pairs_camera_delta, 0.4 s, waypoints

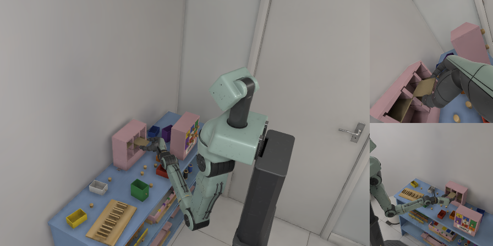R -225 119 1920, -86 -3 51, 46 -48 75, 37, tips 19 18 149, 20 94 150, 8 54 75, -14 51 67. Base. Camera 1375, 8 -82 -57

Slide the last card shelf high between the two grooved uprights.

position x=-5 y=-2 z=+2 grip=-15 thumb thumb_x=+3 thumb_y=+22 thumb_z=-4 index index_x=+3 index_y=-21 index_z=-3 middle middle_x=+0 middle_y=+0 middle_z=+0 ring ring_x=+0 ring_y=+0 ring_z=+0 | base forward=+0 left=+0 turn_left=+0.0
